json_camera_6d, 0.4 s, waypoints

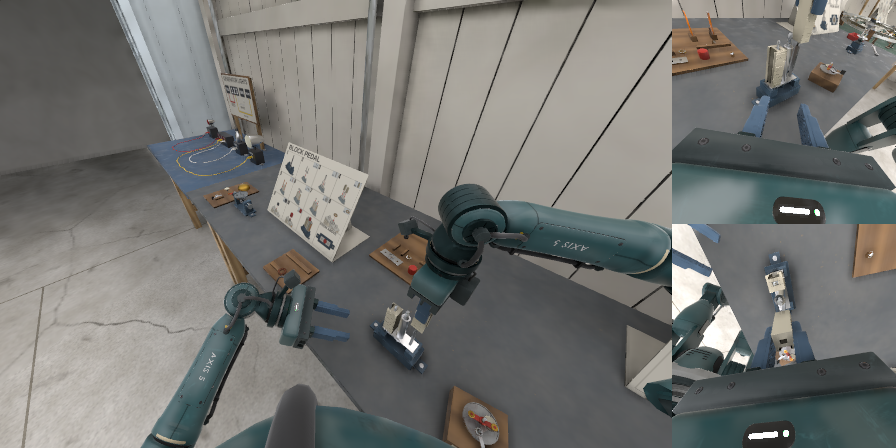R 163 154 403, -1 79 61, 73 -41 55, 23. L 15 212 472, 94 29 17, -5 62 -78, 40. Base. Camera 548, 0 -80 -60
{"right": {"position": [0.163, 0.154, 0.403], "rotation": [-0.685, -0.447, 0.575, 0.729, -0.413, 0.546], "gripper": 0.023}, "left": {"position": [0.015, 0.212, 0.472], "rotation": [0.336, -0.725, -0.601, -0.052, 0.623, -0.781], "gripper": 0.040}, "base": [0.000, 0.000, 0.000]}

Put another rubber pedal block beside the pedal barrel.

{"right": {"position": [0.163, 0.158, 0.406], "rotation": [-0.685, -0.448, 0.575, 0.729, -0.415, 0.545], "gripper": 0.000}, "left": {"position": [0.014, 0.212, 0.472], "rotation": [0.336, -0.727, -0.599, -0.043, 0.623, -0.781], "gripper": 0.040}, "base": [0.000, 0.000, 0.000]}
